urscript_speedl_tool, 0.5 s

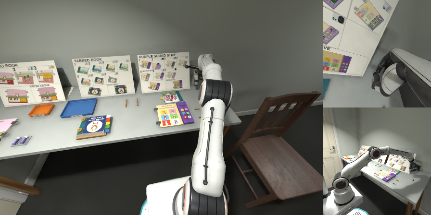R 289 586 882, 0 100 1, 26 -1 97, 0, tips 24 53 154, 26 79 156, 9 62 96, -14 59 85, -31 57 77. Base. Camera 639, 0 70 71, 100 0 0

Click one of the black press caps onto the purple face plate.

speedl(in_tool([0.034, -0.180, -0.028, 0.01, 0.00, 0.28]), a=5)
rq_move(255)
set_thumb([0.001, 0.008, -0.003])
set_index([0.002, -0.007, -0.002])
set_middle([0.000, 0.002, -0.010])
set_ring([-0.001, 0.004, -0.011])
set_little([0.001, 0.002, -0.005])
set_base([0.000, 0.000, 0.000])
